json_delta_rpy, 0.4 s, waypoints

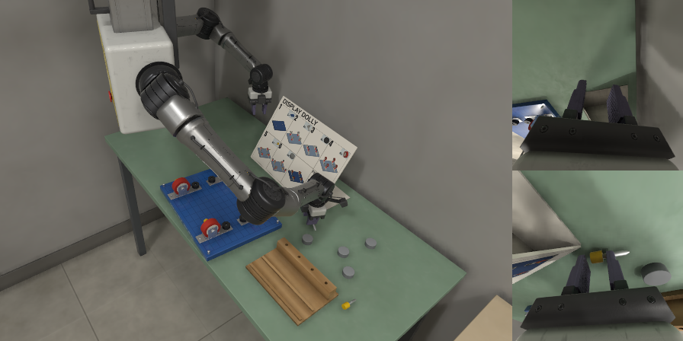R 497 -351 26, 3 14 -99, -16 -98 -14, 29. L 510 210 149, 0 0 -100, 98 -17 0, 36. Base. Camera -103 -1184 1052, 31 71 -63, 93 -36 6

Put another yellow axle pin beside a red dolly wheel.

{"right": {"position": {"x": 0.1, "y": 0.0, "z": 0.2}, "grip": 0.16}, "left": {"position": {"x": -0.1, "y": 0.1, "z": 0.0}}, "base": {"forward": -0.2, "left": -0.1, "turn_left": 0.0}}
